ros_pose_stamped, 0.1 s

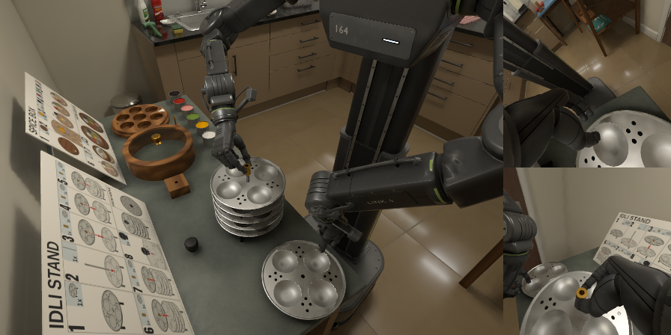R 422 -84 184, -19 54 -82, 94 34 0, 8, tips 12 21 104, 13 46 106, 5 38 53, -8 36 47, -18 35 43. L 368 138 44, 31 0 -95, 95 1 31, 26, tips 13 -20 104, 20 -58 105, 5 -59 105, -9 -34 55, -18 -33 50. Base. Camera 746 297 632, -50 -55 -67, -72 69 -2
right_pose: {position: {x: 0.4218, y: -0.0844, z: 0.1841}, orientation: {x: -0.546, y: -0.781, z: -0.175, w: 0.246}}
right_gripper: {position: 0.0080}
right_thumb: {thumb_x: 0.0120, thumb_y: 0.0214, thumb_z: 0.1044}
right_index: {index_x: 0.0135, index_y: 0.0461, index_z: 0.1059}
right_middle: {middle_x: 0.0053, middle_y: 0.0379, middle_z: 0.0530}
right_ring: {ring_x: -0.0083, ring_y: 0.0358, ring_z: 0.0473}
right_little: {little_x: -0.0184, little_y: 0.0348, little_z: 0.0431}
left_pose: {position: {x: 0.3675, y: 0.1382, z: 0.0442}, orientation: {x: 0.695, y: 0.702, z: 0.110, w: 0.110}}
left_gripper: {position: 0.0259}
left_thumb: {thumb_x: 0.0128, thumb_y: -0.0202, thumb_z: 0.1042}
left_index: {index_x: 0.0199, index_y: -0.0585, index_z: 0.1049}
left_middle: {middle_x: 0.0049, middle_y: -0.0589, middle_z: 0.1050}
left_ring: {ring_x: -0.0086, ring_y: -0.0338, ring_z: 0.0555}
left_little: {little_x: -0.0181, little_y: -0.0326, little_z: 0.0499}
base: {forward: 0.0000, left: 0.0000, turn_left: 0.000}

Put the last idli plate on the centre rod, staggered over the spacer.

right_pose: {position: {x: 0.4219, y: -0.0842, z: 0.1827}, orientation: {x: -0.546, y: -0.781, z: -0.175, w: 0.246}}
right_gripper: {position: 0.0000}
right_thumb: {thumb_x: 0.0132, thumb_y: 0.0351, thumb_z: 0.1007}
right_index: {index_x: 0.0158, index_y: 0.0335, index_z: 0.1007}
right_ring: {ring_x: -0.0084, ring_y: 0.0350, ring_z: 0.0479}
right_little: {little_x: -0.0181, little_y: 0.0348, little_z: 0.0433}
left_pose: {position: {x: 0.3674, y: 0.1384, z: 0.0442}, orientation: {x: 0.695, y: 0.702, z: 0.109, w: 0.110}}
left_gripper: {position: 0.0258}
left_thumb: {thumb_x: 0.0127, thumb_y: -0.0202, thumb_z: 0.1042}
left_index: {index_x: 0.0198, index_y: -0.0588, index_z: 0.1049}
left_middle: {middle_x: 0.0050, middle_y: -0.0591, middle_z: 0.1049}
left_ring: {ring_x: -0.0086, ring_y: -0.0330, ring_z: 0.0545}
left_little: {little_x: -0.0179, little_y: -0.0326, little_z: 0.0500}
base: {forward: -0.0002, left: -0.0001, turn_left: 0.000}
